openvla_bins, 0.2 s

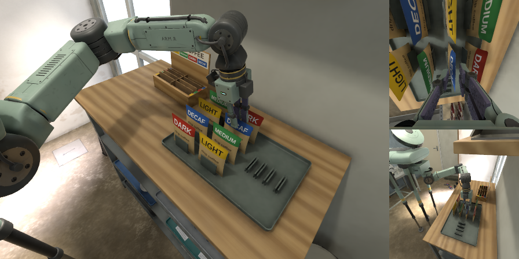R 128 -31 559, 24 69 68, 69 -62 39, 22. Base. Camera 502, 2 -71 -71

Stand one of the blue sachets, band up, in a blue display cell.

128 129 129 128 128 128 47 128 128 128
